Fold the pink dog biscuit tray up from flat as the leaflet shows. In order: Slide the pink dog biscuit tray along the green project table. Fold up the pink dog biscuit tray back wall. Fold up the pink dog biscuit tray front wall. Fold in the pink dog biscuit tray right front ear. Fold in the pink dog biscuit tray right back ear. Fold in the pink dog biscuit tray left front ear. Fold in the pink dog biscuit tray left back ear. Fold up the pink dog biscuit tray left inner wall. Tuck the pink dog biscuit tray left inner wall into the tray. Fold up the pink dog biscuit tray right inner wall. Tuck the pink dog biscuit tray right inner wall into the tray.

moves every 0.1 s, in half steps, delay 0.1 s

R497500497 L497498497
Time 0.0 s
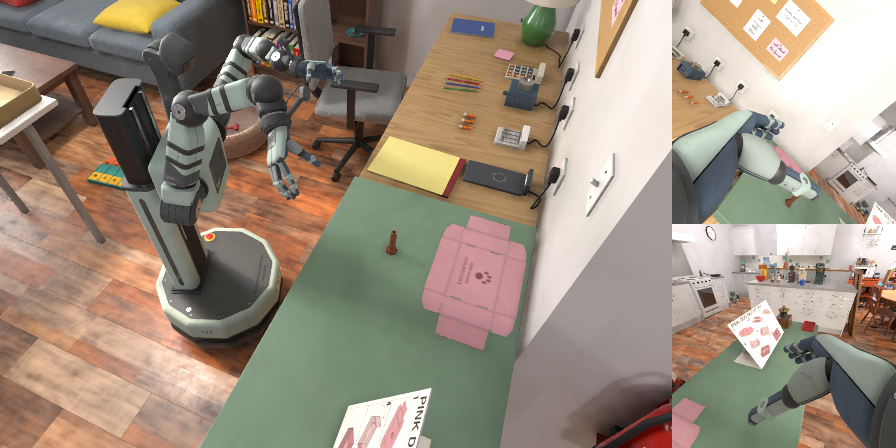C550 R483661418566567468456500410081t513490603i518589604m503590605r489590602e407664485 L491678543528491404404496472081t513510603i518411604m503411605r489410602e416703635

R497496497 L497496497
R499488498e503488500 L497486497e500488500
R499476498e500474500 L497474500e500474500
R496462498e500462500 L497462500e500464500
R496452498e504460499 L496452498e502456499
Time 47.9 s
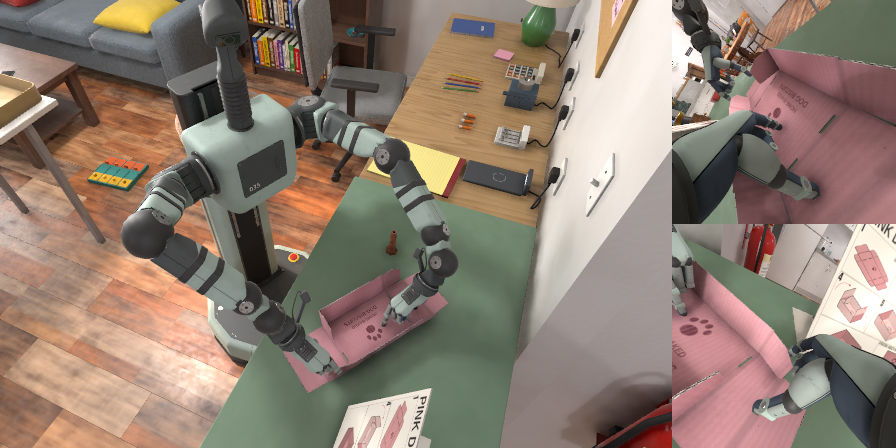C550 R493749362525594523567500426048t513498604i512581604m505537562r492534555e413657379 L541758392502600499586499550059t513509603i513411603m505463562r491466556e534685463

R546520574
R563524551
R565522526i501500501
R554516504
R540510492
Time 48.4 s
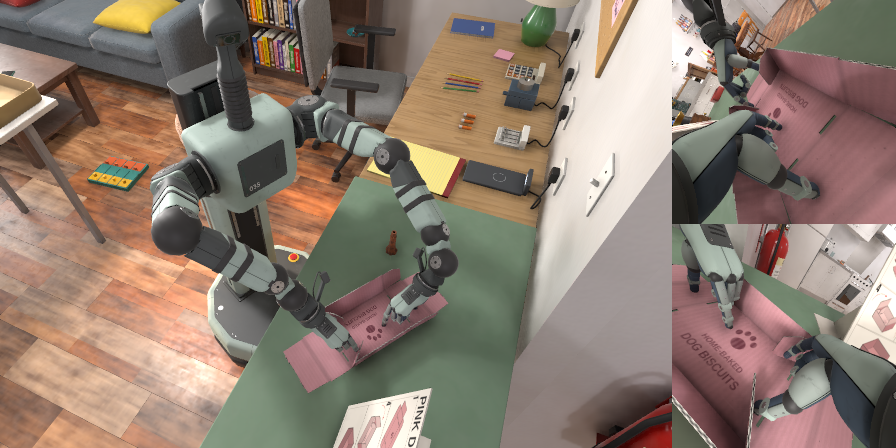C550 R507754374525594523568500426048t512498604i513581605m505537562r492534555e428660381 L541758392502600499586499550059t513509603i513411603m505463562r491466556e534685463

R523504490
R509502495
hold
R502500499
R495494504
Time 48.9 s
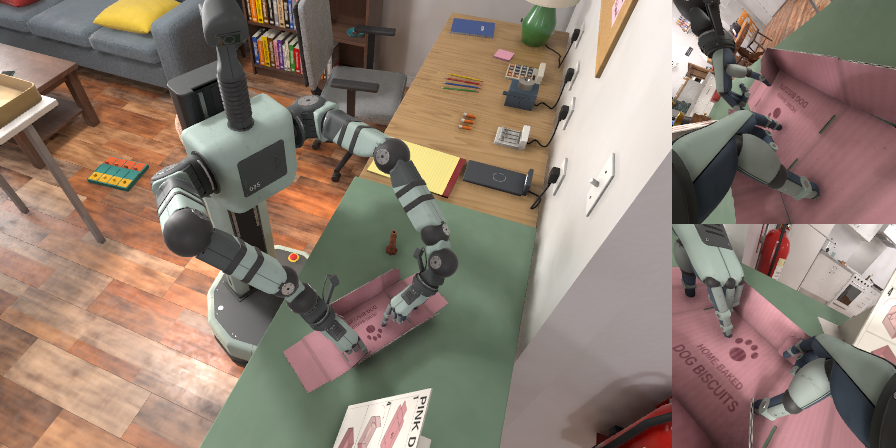C550 R509755373525594523568500426048t513498604i513581605m505537562r492534555e430661382 L541758392502600499586499550059t513509603i513411603m505463562r491466556e534685463

R488484508i499500499
R479458510
R476434512t500498501i500503500
R484434512497494503500t500495500i500506500
R494450505492488507500t500492499i500508499
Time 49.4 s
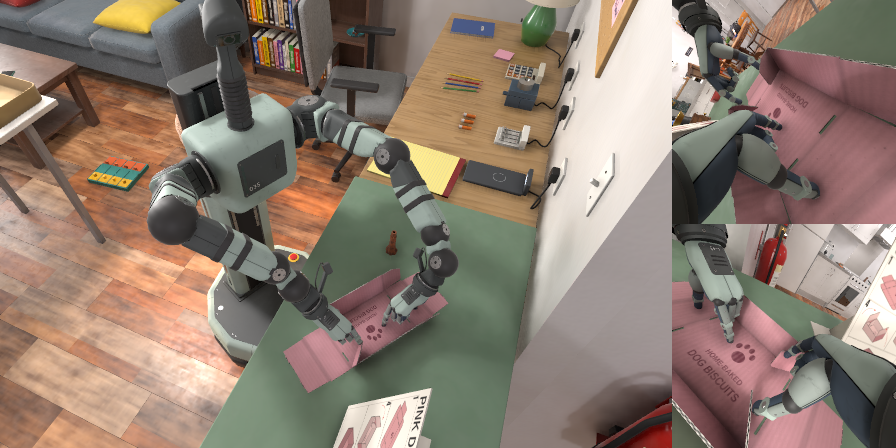C550 R505743376525594522569499427052t512496604i513584605m505537562r492534555e423651385 L541758392502600499586499550059t513509603i513411603m505463562r491466556e534685463

R501474502494490505500
R503492500
hold
hold
R510504502492488507500
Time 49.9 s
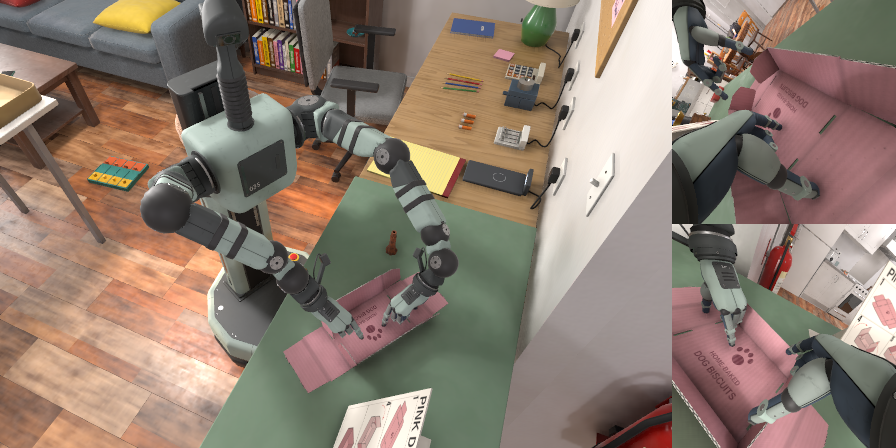C550 R505739376522595521572499430060t512490603i512589604m505537562r492534555e422649386 L541758392502600499586499550059t513509603i513411603m505463562r491466556e534685463

R518506506485474510500 L496534511
R521506509482470513500 L496508511507498496500
R518504508482470513500 L498478513507494496500t501493502i502515504
R518502511482470513500 L499452514505486496500t500490502i500511503r500500499
R515502514482470510500 L500436516499474498500t500487502i498508501m500500498r500500498
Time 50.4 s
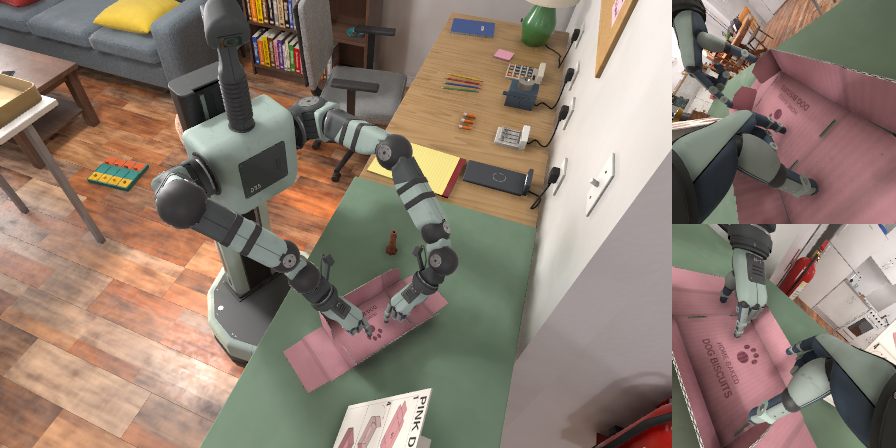C550 R509741377506599509587499451060t512490603i512589604m505537562r492534555e430648391 L541754394502600502583497555047t513503605i515424607m505463562r491466556e535677466

R512516514484472509500 L502436517498466501500t500485501i499509500m500500497r500500497
R511536509487478509500 L500442516497464503500t500503498i499494498m500500501r500500501
R507562505492488507500 L502456514498464504500t499505499i499493499m500500502r500500501
R501576502 L503468519501464507500t499510499i499491498
R498566501 L501484520501464510500
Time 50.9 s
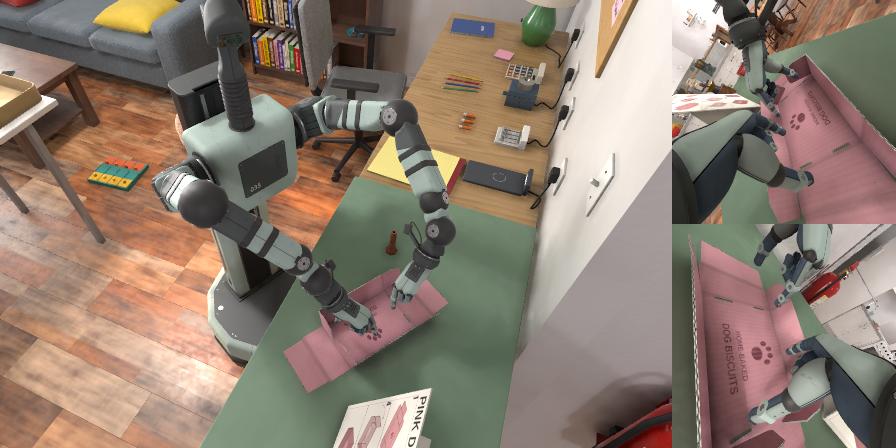C550 R512753379499600500594501466060t512490603i512589604m505537562r492534555e439654391 L542741398498600501561500579045t512500605i513421606m505463562r491466555e538662477

R498544501e513538484 L501492523501464510500
R497528503499500498500 L499496527502464511500t500501499
R497518503 L499498527502464511500e520498538
Ri501500500 L501500526502464511500e519500537
R496518501 L504502523502466511500
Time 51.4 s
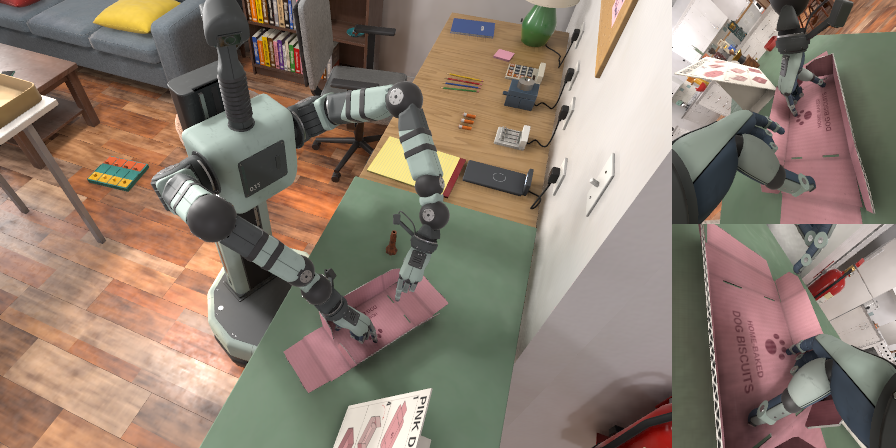C550 R512758379500600499594499466062t512489603i512589604m505537562r492534555e440658389 L542739405488599499531504595048t512502604i513420605m505463562r491466555e542658488

L501500523503466513500
Rt502502501i502501500 L501500523503464513500
L502500524502464511500
Ri502501500 L502500524500464513500
L501500523500466513500
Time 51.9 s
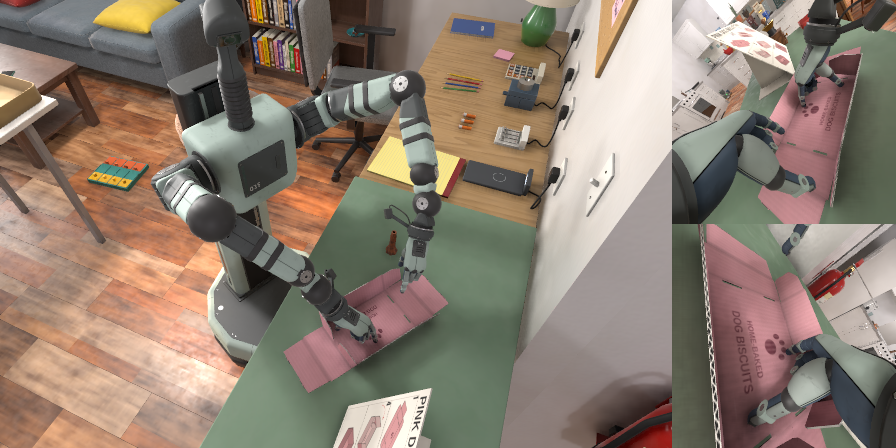C550 R512758378501600499594499466062t512488603i512588604m505537562r492534555e440659389 L542739411477597495497504600048t512502604i513420605m505463562r491466555e544657498

L502500524502466511500
Rt502503501 L501500526502464511500
Ri502500500 L500500524502464511500
Ri502499500 L500500518503472510500
Ri502498501 L500500513502482506500
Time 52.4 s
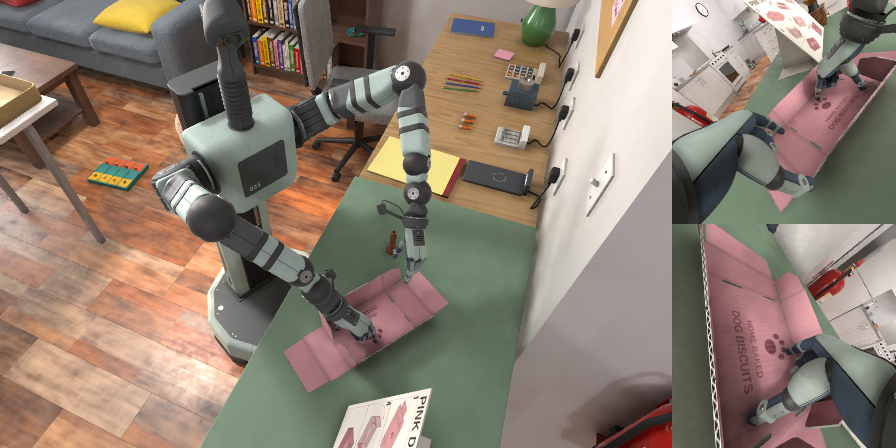C550 R512758378501600499594499466062t512488603i513588603m505537562r492534555e440659389 L542739417469594488466501594048t512502604i513420605m505463562r491466555e545655505

Rt502504500i502497501 L501500507501490504500
Ri502495502
Rt502505501i502494502
Rt503506501i502493502
Rt503508502i502492502
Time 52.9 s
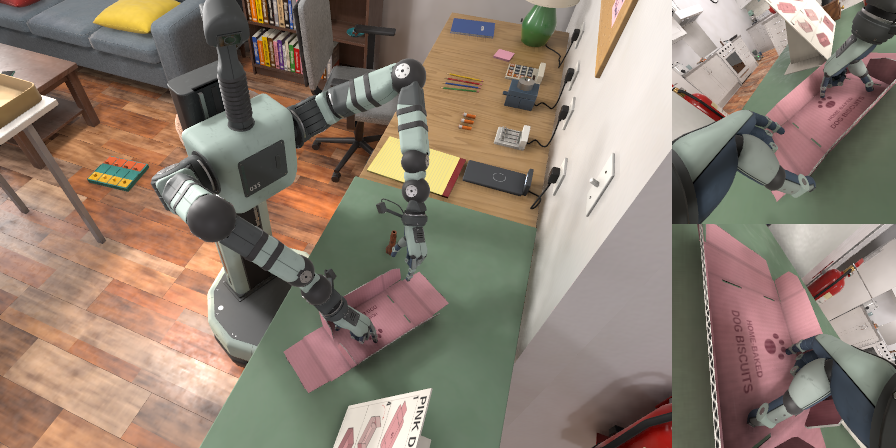C550 R512758378501600499594499466062t513488602i513588604m505537562r492534555e440659389 L542739418468594487462500593048t512502604i513420605m505463562r491466555e545655506

Ri502491502
Ri502489503 L500502500
Ri502488503 L502502499
Rt502508502i502487503
hold
Rt501507502i501487503 L500500500
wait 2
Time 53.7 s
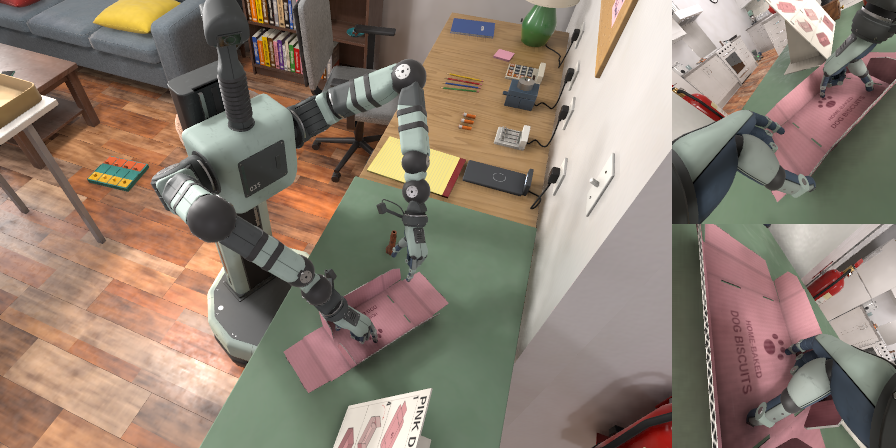C550 R512758378501600499594499466061t513488602i513587604m505537562r492534555e440659389 L542739418468594487462500593048t512502604i513420605m505463562r491466555e545656506

Rt501507501
Rt501506501
hold
hold
hold
hold
hold
hold
Rt500505501
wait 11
R493522504 L497528500500498500500
R493526504 L496554495
L506552471
Rt500506501 L518534445
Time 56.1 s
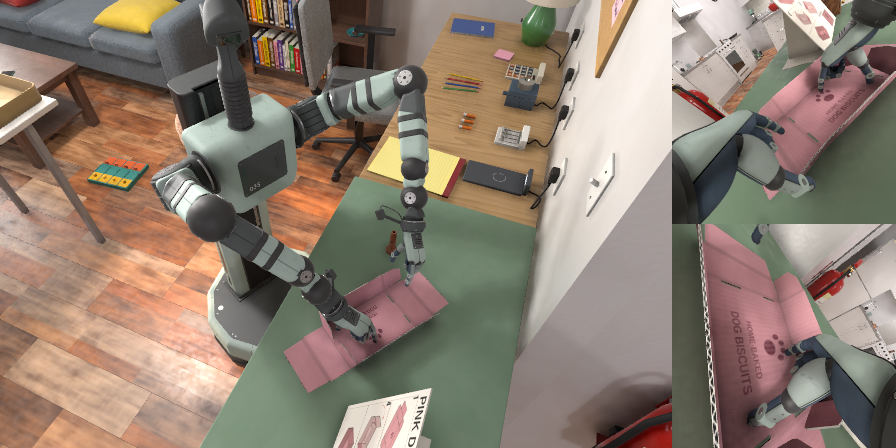C550 R512758378501600499594498466061t512488602i512586604m505537562r492534555e440659389 L543747416468594487461500592048t512502604i513420605m505463562r491466555e547660501

L513520423
Ri502488503 L498514415
L469516421
L444520435t501499501
L436522463e485514458
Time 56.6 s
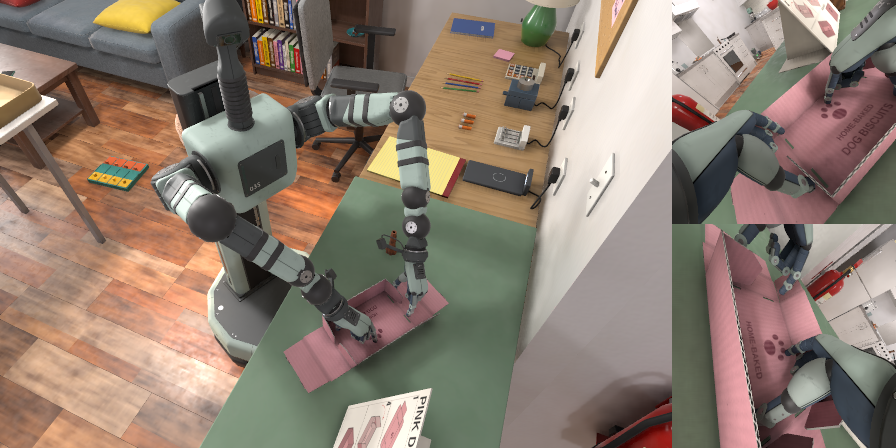C550 R512758378502600499594498466061t513488602i513586605m505537562r492534555e440659389 L539753396468594487462500592049t511503604i513420605m505463562r491466555e543666482

L440518486e490508477
L456514501t502500500e495504488
L474506507
L488502505
hold
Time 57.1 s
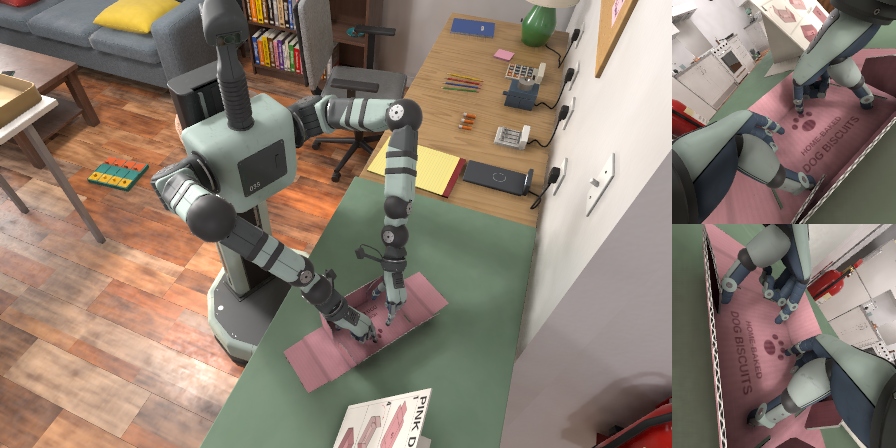C550 R512758378501600499594498466061t513488602i513586605m505537562r492534555e440659389 L529755395469594487461500592047t513501604i513420605m505463562r491466555e541666479

L499502498
Ri503488503 L500498497
L509484492t501502499
L522464486
L531438487t499501500
